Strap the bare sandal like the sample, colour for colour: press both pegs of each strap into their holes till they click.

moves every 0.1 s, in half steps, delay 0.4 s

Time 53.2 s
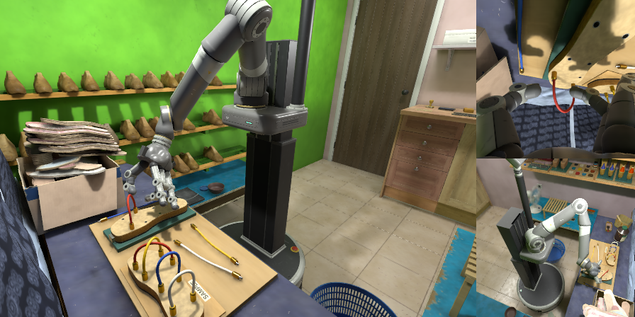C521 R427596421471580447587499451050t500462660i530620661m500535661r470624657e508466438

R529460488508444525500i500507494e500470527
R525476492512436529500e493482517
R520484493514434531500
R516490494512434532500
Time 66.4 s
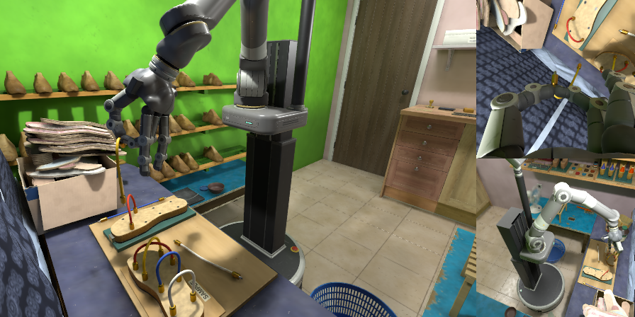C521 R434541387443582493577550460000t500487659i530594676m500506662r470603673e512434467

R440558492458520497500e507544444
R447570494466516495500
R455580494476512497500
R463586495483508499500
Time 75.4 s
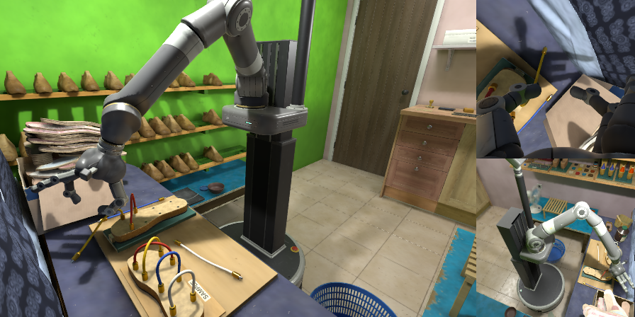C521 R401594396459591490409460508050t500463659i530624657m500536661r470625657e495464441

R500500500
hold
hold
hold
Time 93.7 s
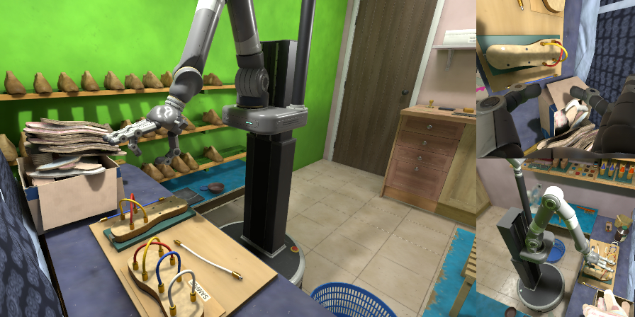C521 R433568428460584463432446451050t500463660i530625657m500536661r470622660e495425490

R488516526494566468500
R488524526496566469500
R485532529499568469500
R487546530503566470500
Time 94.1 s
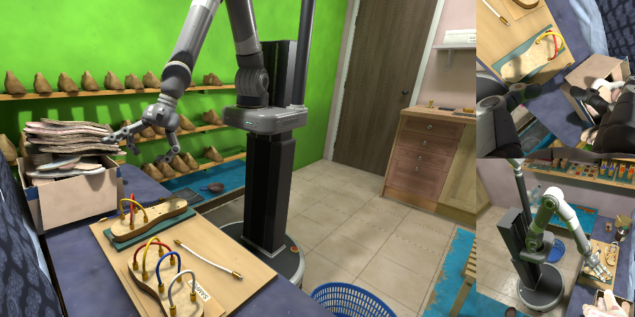C521 R431569434468590471406466497050t500463660i530625657m500536661r470622660e494425491

R488562529506560473500
R488580526509546476500
R489594523511532479500
R493600517511518482500
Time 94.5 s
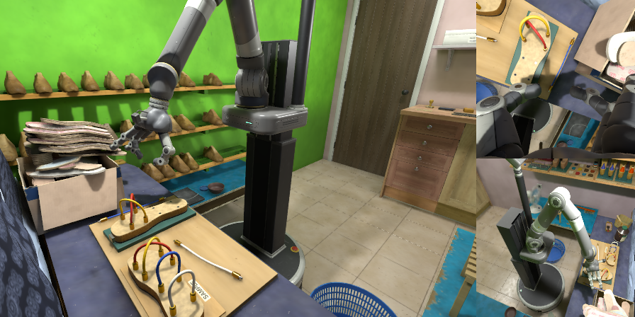C521 R428575441479596483412489547050t500463660i530625657m500536661r470622660e496429480

R498596507509506486500
R500574503506502492500
R500546500503500495500
R500520500
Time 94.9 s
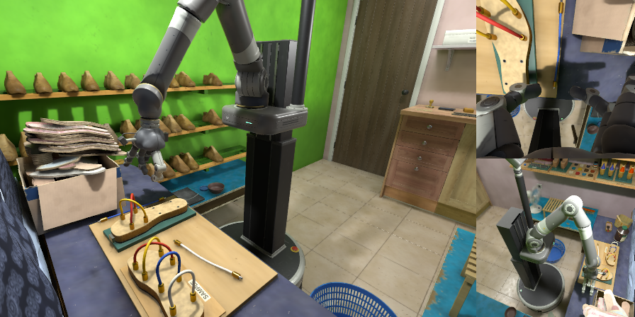C521 R426594447493600495431499572050t500463660i530625657m500536661r470622660e487442464

hold
hold
hold
hold
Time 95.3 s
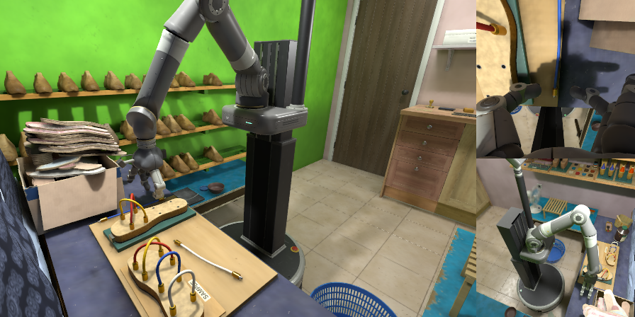C521 R426609447500600500432500573050t500463660i530625657m500536661r470622660e478455455

R501508504499502498500t500504498m500495499r500503497
R502516509497504497500t500505498
R506528513493506495500
R509536513492506494500m500494499
R509534511496504495500t500505500
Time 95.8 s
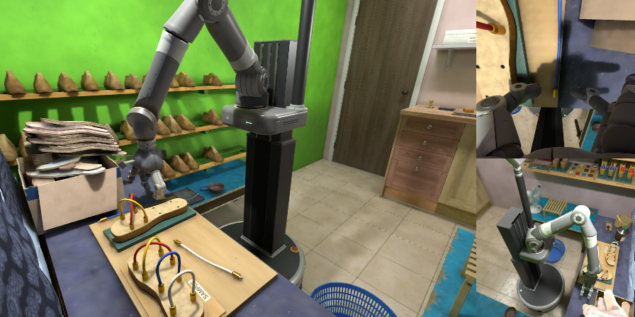C521 R426609447500600499432500573050t500463660i530625657m500536661r470622660e477455455

R507528505497502497500t500507500m500495500
R504518502t500505500m500495500
R501510502t500503500m500495500
Rt500502500m500495500
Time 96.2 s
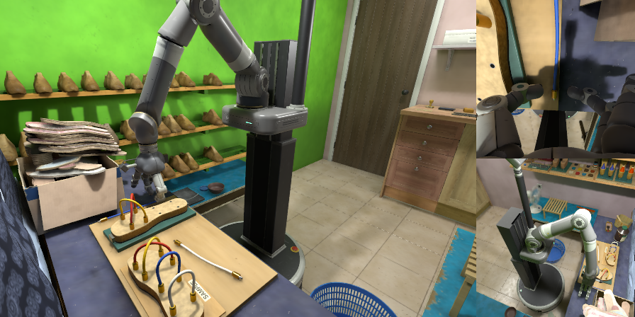C521 R428615450503600495435505576040t500467658i530625657m500530660r470621660e470457458

Rt500503500m500495500
Rt500503500m500495500
Rt500504500m500495500
Rt500504500m500495500
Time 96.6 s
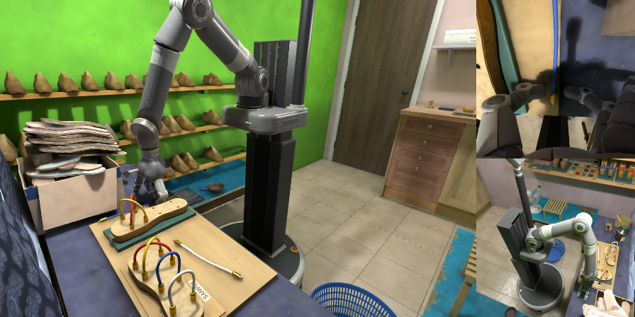C521 R429619450504600494436507576028t500472658i530625657m500524660r470621660e466460458

Rt500504500m500495500
Rt500504500m500495500
Rt500504499m500495500
Rt500505500m500500499
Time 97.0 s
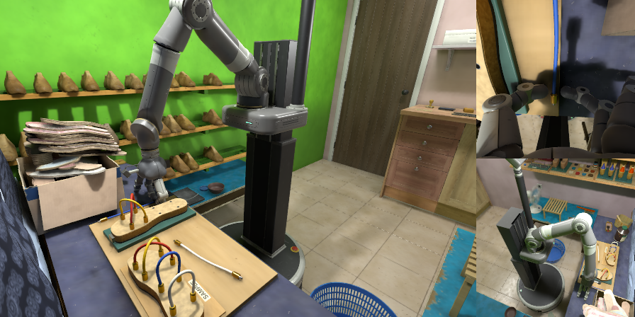C521 R429619450504600494436507576020t500475658i530625657m500518660r470621660e466460458

Rt500505499m500501499
Rt500505500
Rt500505500
Rt500504500
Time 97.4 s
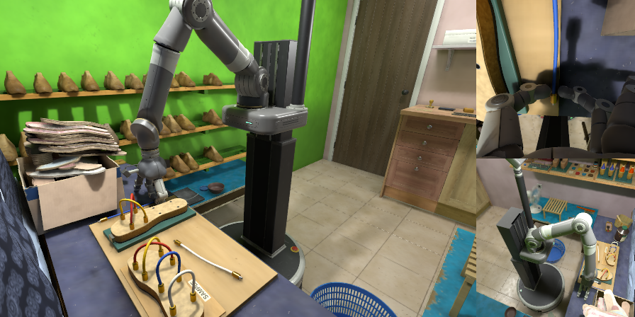C521 R429619450504600494436507576011t500479658i530625657m500514661r470621660e466460458

R498498501t500504499
R494486502t500504499
R491470505t500504500
R487458506
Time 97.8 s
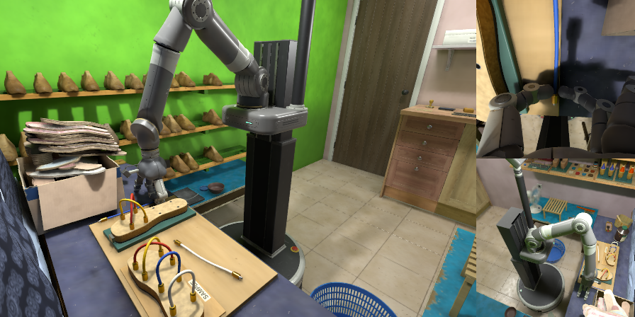C521 R429619450504600494436507576007t500485658i530625657m500515660r470621660e466460458

R487454506t500504500
R487456506t500504500
R488464505t500504500
R493480504t500501498i500499501m500495498r500503497
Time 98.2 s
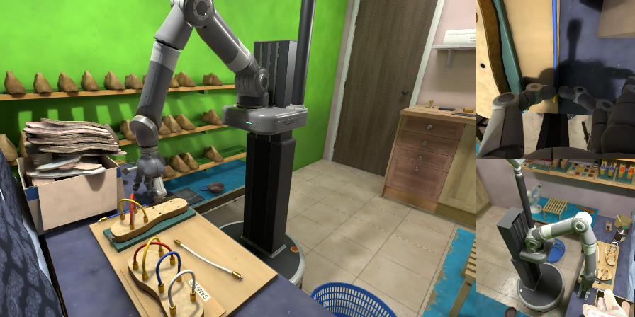C521 R428616450504600494436507576002t500489658i530625657m500515660r470621660e468458459

Rt500505496i500496504m500487494r500499500
Rt500509492i500492507m500480489r500496503
Rt500507495i500492507m500487493r500490507
Rt500503498i500492507m500494497r500488508
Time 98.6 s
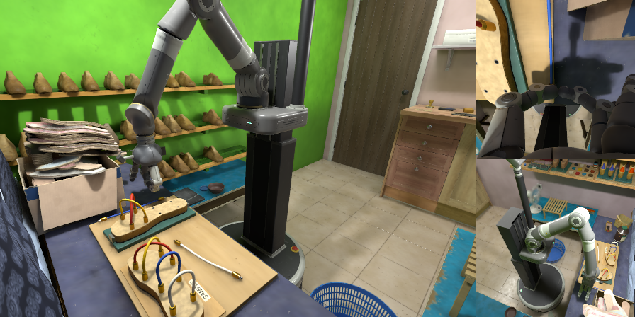C521 R425606452504600494436507576000t500493658i530625657m500515660r470621660e472452461

Rt500498500i500491507m500500501r500491506
Rt500498500i500492506m500501500r500503498
Rt500498500i500499501m500501500r500511493
Ri500502498r500508495
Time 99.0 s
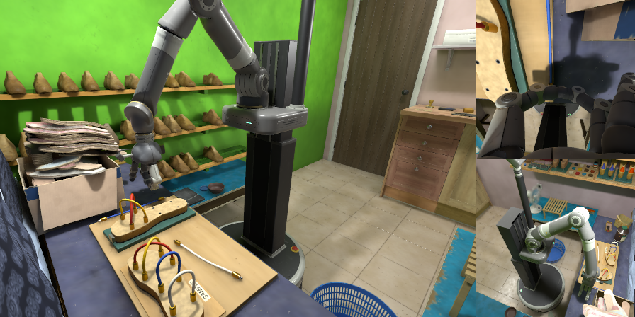C521 R425606452504600494436507576000t500494656i530618663m500511658r470612667e472452462

R502504499501500502500t500496500i500505496m500502500r500505496
R503512497503500503500t500489502i500506496m500507501r500508494
R506520498507498505500t500485501i500515488m500509501r500515488
R509528498508498506500i500513490r500515488
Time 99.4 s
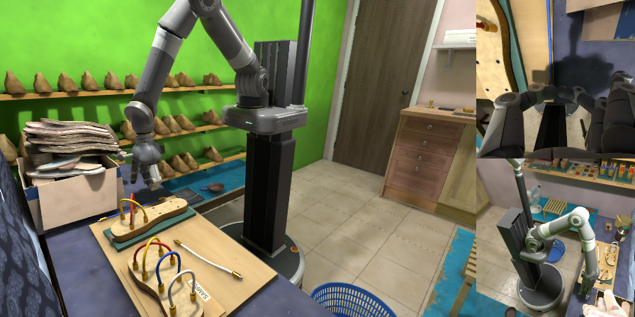C521 R425606452504600494436507576000t500491657i530610669m500513659r470605672e472452462

R511532498509498508500i500509492
R510532496509496508500
R509528498505496506500t500499500i500503497
R506524498504498505500i500505496
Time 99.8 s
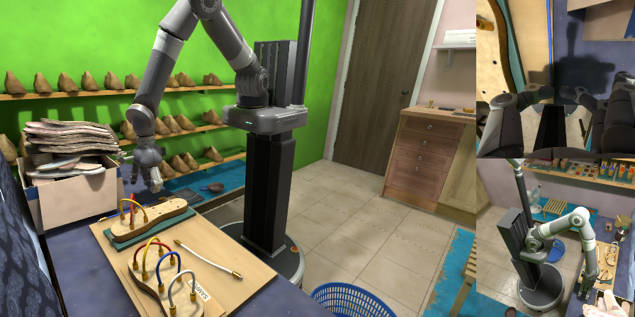C521 R425608452502600497435504576012t500483658i530615665m500518660r470615665e473454459

R503520500m500499500
R500514500i500503497
R500510503
R500506503
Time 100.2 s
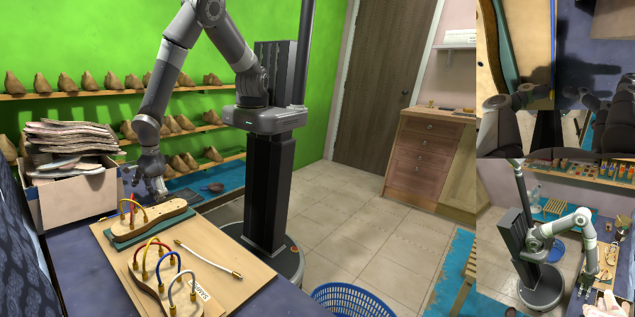C521 R427615451497600503433496574023t500476658i530621660m500522660r470625657e476459453

hold
R502502499t500501500
hold
hold
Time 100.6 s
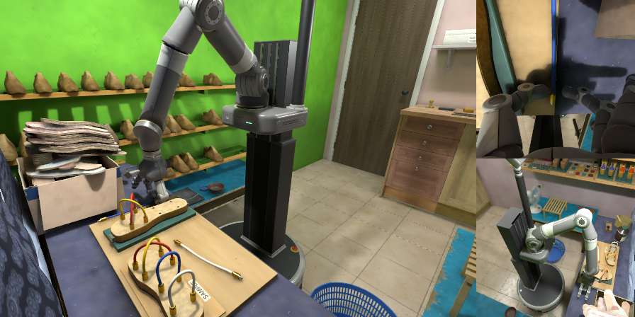C521 R427619451496600504433495574022t500476658i530625657m500521660r470625657e475462451

Rt500503501m500496500
Rt500504501m500495500
Rm500495500
Rt500504500m500495500
Rt500503500m500495500
Rt500503500m500495500
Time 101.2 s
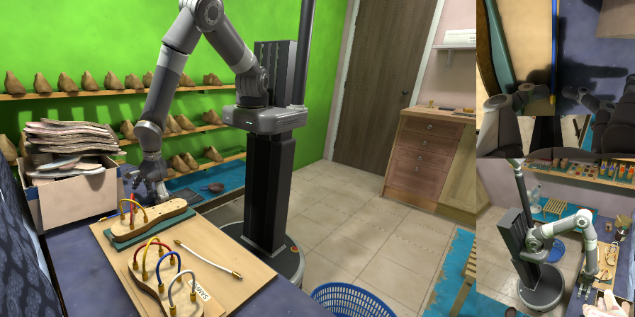C521 R428619451496600504433495574020t500477657i530625657m500521660r470625657e475462451

Rt500504500m500495500
Rt500504500m500495500
Rt500504500m500495500
Rt500504500m500495500
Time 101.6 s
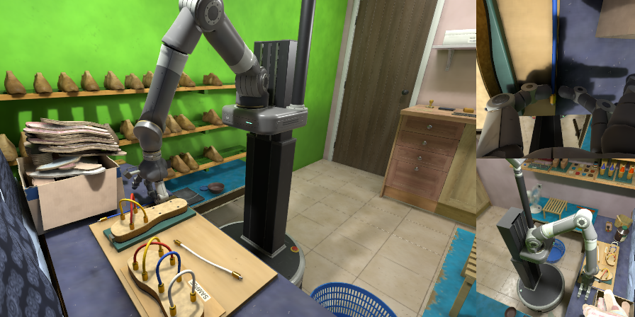C521 R428619451497600504433495574010t500481658i530625657m500514660r470625657e475462451

Rt500504500m500494499
Rt500502500m500497499
Rt500505497i500497503m500490494r500497502
Rt500510494i500493506m500483489r500494505
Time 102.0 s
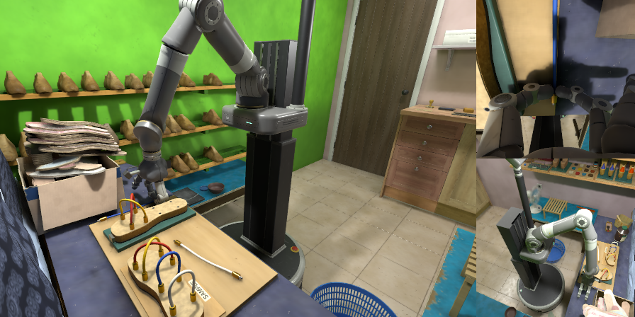C521 R428619451496600504433495574002t500485658i530625657m500509661r470625657e475462451

Rt500514491i500493506m500477484r500493506
Ri500492506r500492506
Rt500512493i500492506m500481487r500492506
Rt500509495i500492506m500486491r500492506
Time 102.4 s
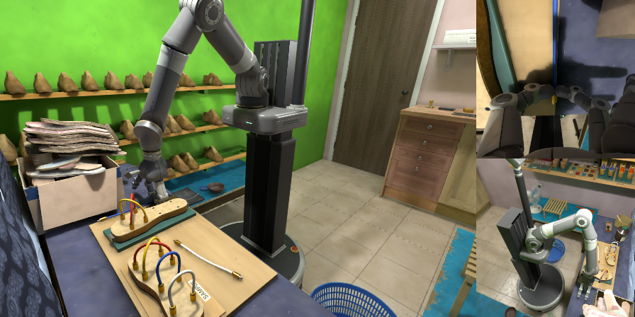C521 R428619451496600504433495574000t500485658i530625657m500508661r470624658e475462451

Rt500506497i500492505m500490494r500492505
Ri500492505r500492505
Ri500492505r500492505
Ri500492505r500492505
